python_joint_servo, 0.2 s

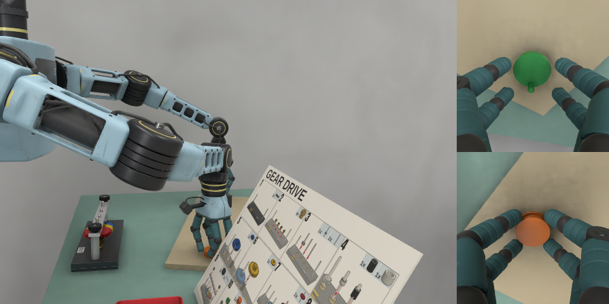R joints 66 21 -87 82 -112 82 125, 479 -54 35, -1 0 -100, -45 89 0, 21, tips 19 -18 131, 19 19 131, -19 20 131, -19 -19 131. L joints 89 39 -120 54 -71 65 -152, 579 368 58, 0 0 -100, -95 -30 0, 43, tips 18 30 131, 19 -29 131, -19 -29 131, -19 30 131. Torso joints 732. Base. Camera 298 -909 424, 24 96 -17, 97 -24 3
right.servo_j([1.146, 0.359, -1.510, 1.426, -1.951, 1.428, 2.181])
right.gripper.move(0.021)
right.move_thumb(0.019, -0.018, 0.131)
right.move_index(0.019, 0.019, 0.131)
right.move_middle(-0.019, 0.020, 0.131)
right.move_ring(-0.019, -0.019, 0.131)
left.servo_j([1.551, 0.687, -2.101, 0.936, -1.239, 1.132, -2.659])
left.gripper.move(0.043)
left.move_thumb(0.018, 0.030, 0.131)
left.move_index(0.019, -0.029, 0.131)
left.move_middle(-0.019, -0.029, 0.131)
left.move_ring(-0.019, 0.030, 0.131)
torso.move(0.732)
base.move(0.000, 0.000, 0.000)

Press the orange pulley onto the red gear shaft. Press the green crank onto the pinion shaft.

right.servo_j([1.139, 0.355, -1.515, 1.416, -1.958, 1.417, 2.179])
right.gripper.move(0.001)
right.move_thumb(0.019, -0.015, 0.130)
right.move_index(0.019, 0.014, 0.130)
right.move_middle(-0.019, 0.015, 0.130)
right.move_ring(-0.019, -0.014, 0.130)
left.servo_j([1.500, 0.659, -2.093, 0.881, -1.233, 1.104, -2.682])
left.gripper.move(0.037)
left.move_thumb(0.018, 0.028, 0.131)
left.move_index(0.019, -0.027, 0.131)
left.move_middle(-0.019, -0.027, 0.131)
left.move_ring(-0.019, 0.028, 0.131)
